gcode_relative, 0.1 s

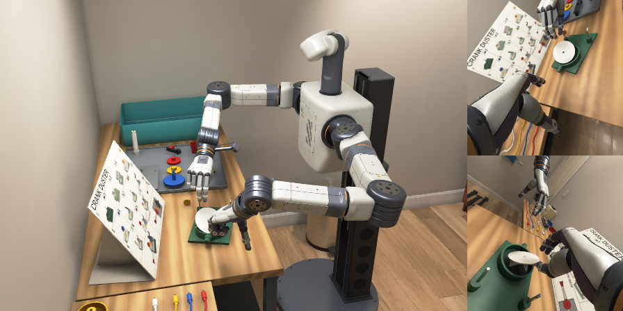R 541 168 119, 18 39 -90, 26 87 43, 24, tips 15 27 125, 23 66 125, 6 67 125, -10 40 66, -21 39 59. L 497 423 131, 0 0 -100, -64 77 0, 96, tips 15 12 123, 23 -106 124, 6 -106 125, -10 -40 66, -22 -39 60. Base. Camera 677 1453 926, -16 -88 -45, -98 20 -2

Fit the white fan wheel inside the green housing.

T1 G91 G1 X0.6 Y-1.1 Z0.4 A1.1 B-0.3 C3.1 S23.6
